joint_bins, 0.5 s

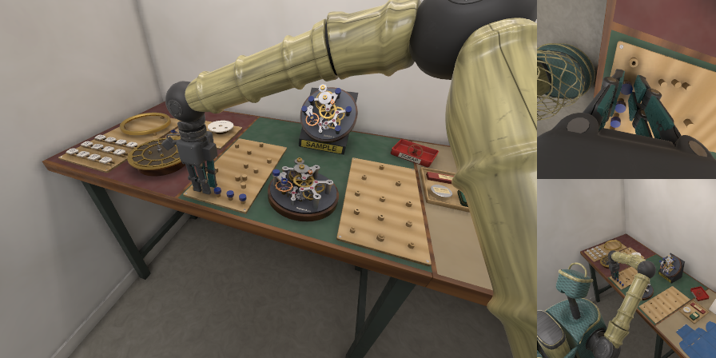R joints 125 -4 66 91 -52 -69 0, 619 280 33, 0 -1 -100, 98 -20 0, 19. Torso joints 459. Base. Camera 136 15 453, 78 14 -61, 17 -99 0

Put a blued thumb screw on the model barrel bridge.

131 129 130 126 131 125 126 23 128 128 128 128
